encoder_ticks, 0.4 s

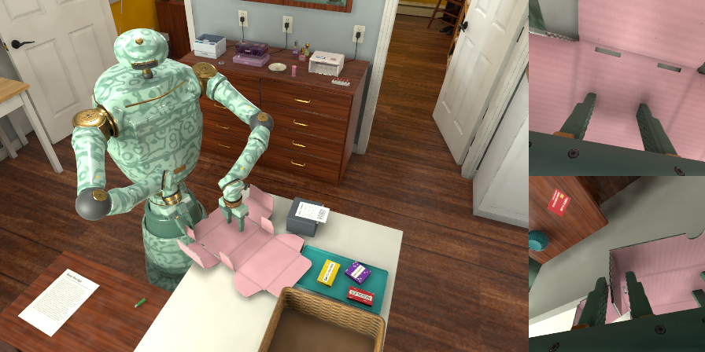R joints 87 34 -123 134 59 -95 143, 358 -139 42, 44 0 -90, -2 100 -1, 25. L joints 79 10 -99 81 100 -90 13, 456 9 15, 0 0 -100, 100 3 0, 54. Torso joints 327. Base. Camera 1188 -603 1088, -52 55 -66, 73 68 -1
3041,2439,649,3573,2723,962,3671,25,2946,2162,917,2975,3187,1023,2202,54,327,0,0,2048

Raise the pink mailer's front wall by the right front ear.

3042,2440,649,3569,2722,966,3668,19,2927,2155,915,2948,3175,1038,2181,55,326,0,0,2048
